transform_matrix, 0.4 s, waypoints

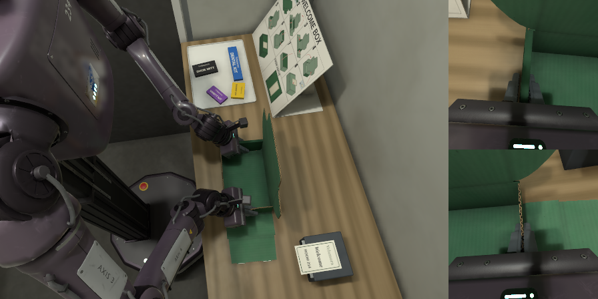R 414 -157 824, 64 -4 -77, -6 -100 0, 2. L 425 68 822, 55 -1 -83, -5 -100 -2, 13. Base. Camera 322 -374 1775, 3 42 -91, 99 -14 -3
right matrix: 0.765 -0.056 0.642 0.414 -0.044 -0.998 -0.036 -0.157 0.643 -0.001 -0.766 0.824; gripper: 0.002
left matrix: 0.832 -0.047 0.553 0.425 -0.051 -0.999 -0.008 0.068 0.553 -0.021 -0.833 0.822; gripper: 0.013
base: 0.000 0.000 0.000

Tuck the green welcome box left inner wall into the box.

right matrix: 0.755 -0.051 0.654 0.412 -0.039 -0.999 -0.033 -0.157 0.655 0.000 -0.756 0.818; gripper: 0.030
left matrix: 0.823 -0.041 0.567 0.427 -0.044 -0.999 -0.009 0.067 0.566 -0.018 -0.824 0.815; gripper: 0.000
